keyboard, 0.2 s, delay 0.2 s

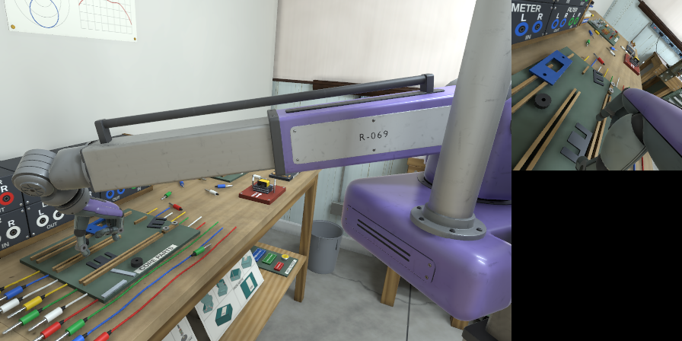R -325 408 650, 0 100 0, 49 0 87, 36, tips 15 10 122, 15 85 123, 6 36 86, -9 31 78, -18 32 70. Base. Camera 466, 2 32 95, 100 -5 0

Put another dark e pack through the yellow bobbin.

> f1 w1
